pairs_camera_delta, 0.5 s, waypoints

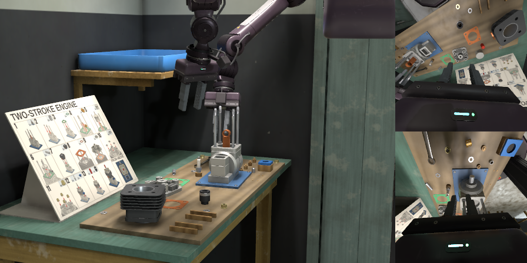R 73 -4 1889, -9 98 -20, 97 4 -22, 22. L -19 -70 1550, -17 92 37, -77 11 -63, 40. Base. Camera 475, 0 -98 -17

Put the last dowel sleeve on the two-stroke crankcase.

R: position x=+6 y=-12 z=+21 rotation rx=+6.0 ry=+20.0 rz=+1.2 | L: position x=-1 y=+1 z=-1 | base forward=+0 left=+0 turn_left=+0.0
